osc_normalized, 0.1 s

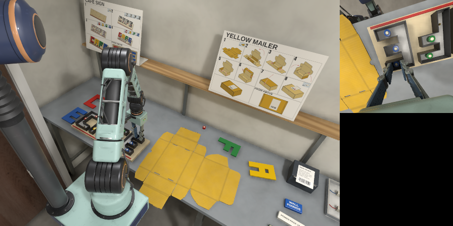R 443 218 837, -1 0 -100, 0 100 0, 27. Base. Camera -203 -332 1760, 66 36 -66, 52 -85 5

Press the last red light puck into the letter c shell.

[0.010, -0.007, 0.049, 0.000, 0.000, 0.000, 0.53, 0.000, 0.000, 0.000]
